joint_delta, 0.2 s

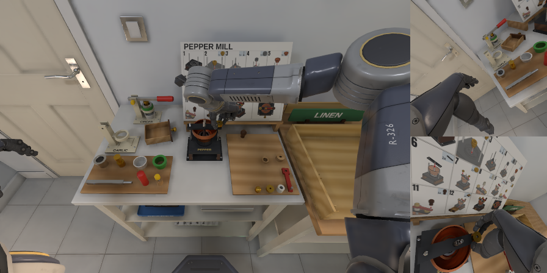R joints 6 109 -110 80 79 -88 114, 550 -48 154, 0 1 -100, 75 -66 -1, 22, tips 14 27 125, 25 64 126, 6 63 125, -10 42 56, -22 42 51. L joints -81 -59 137 108 74 -103 -12, 328 479 196, 0 0 -100, -100 0 0, 96, tips 15 12 123, 21 -106 124, 4 -106 125, -13 -107 122, -28 -104 102. Torso joints 561. Base. Head 0 49. Camera 111 2 579, 66 0 -75, 0 -100 0

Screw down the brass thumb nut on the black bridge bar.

R600493551597428628307506t500498500i500504500m500505500r500500503l500499503 L499498502500502499501500 T499 B500500500 E501500
